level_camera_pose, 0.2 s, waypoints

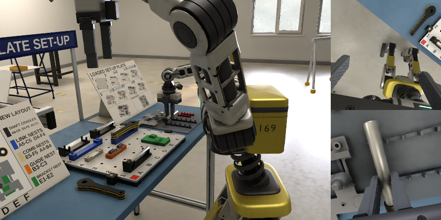R 4 496 1405, 0 100 1, 89 0 -46, 17. L -143 90 649, 0 100 0, 6 0 100, 110. Base. Camera 1403, -1 31 95, 100 4 0
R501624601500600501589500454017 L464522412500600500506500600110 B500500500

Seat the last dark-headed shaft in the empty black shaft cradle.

R485612589500600500589500454009
